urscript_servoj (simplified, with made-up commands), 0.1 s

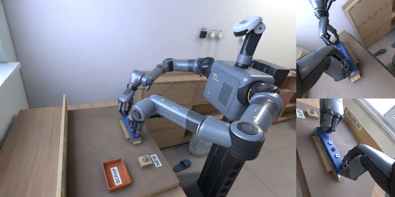R joints 48 65 -55 111 67 -50 14, 597 -151 102, 0 0 -100, 74 67 0, 21, tips 17 28 123, 25 65 124, 6 65 124, -13 40 59. L joints 66 53 -68 101 97 -53 -27, 564 36 101, -1 1 -100, -15 99 2, 21, tips 16 -28 123, 25 -66 124, 6 -64 124, -13 -40 60. Torso joints 692. Base. Camera 711 678 637, -25 -85 -46, -97 22 12
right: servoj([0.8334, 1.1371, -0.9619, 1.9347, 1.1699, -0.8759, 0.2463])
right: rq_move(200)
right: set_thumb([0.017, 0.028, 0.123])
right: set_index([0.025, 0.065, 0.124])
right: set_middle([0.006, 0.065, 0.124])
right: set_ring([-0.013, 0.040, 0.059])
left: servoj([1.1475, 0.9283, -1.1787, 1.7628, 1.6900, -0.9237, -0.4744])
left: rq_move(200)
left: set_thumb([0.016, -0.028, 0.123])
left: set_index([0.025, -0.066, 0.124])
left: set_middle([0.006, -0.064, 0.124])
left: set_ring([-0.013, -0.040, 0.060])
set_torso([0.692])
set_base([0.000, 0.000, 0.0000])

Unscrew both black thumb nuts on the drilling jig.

right: servoj([0.9273, 1.1191, -0.9745, 1.7920, 1.5902, -0.9084, -0.3486])
right: rq_move(240)
right: set_thumb([0.017, 0.037, 0.121])
right: set_index([0.025, 0.060, 0.124])
right: set_middle([0.006, 0.061, 0.123])
right: set_ring([-0.013, 0.041, 0.058])
left: servoj([1.1108, 0.9955, -1.2360, 1.9267, 1.3047, -0.8040, 0.1304])
left: rq_move(239)
left: set_thumb([0.018, -0.037, 0.121])
left: set_index([0.025, -0.062, 0.123])
left: set_middle([0.006, -0.061, 0.123])
left: set_ring([-0.013, -0.041, 0.057])
set_torso([0.693])
